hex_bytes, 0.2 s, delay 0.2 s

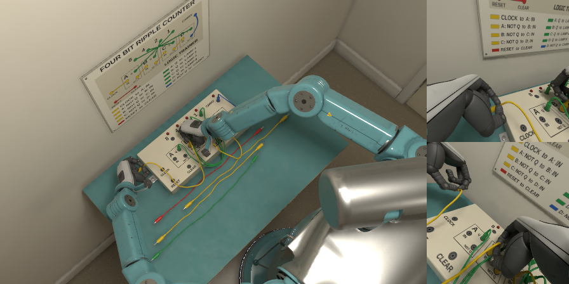R -81 1312 532, -10 98 -14, -80 1 60, 0, tips 17 38 107, 19 54 108, 7 44 74. L -230 1292 438, 47 77 44, 68 0 -73, 0, tips 17 -38 106, 19 -53 108, 6 -44 66. Base. Camera 1387, 0 93 38, 100 0 0

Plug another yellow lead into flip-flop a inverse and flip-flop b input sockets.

7E97F0879800800800FFF8008177F18017F07F58008027EE800800800800800800FFF800800800800800800800800800800800800
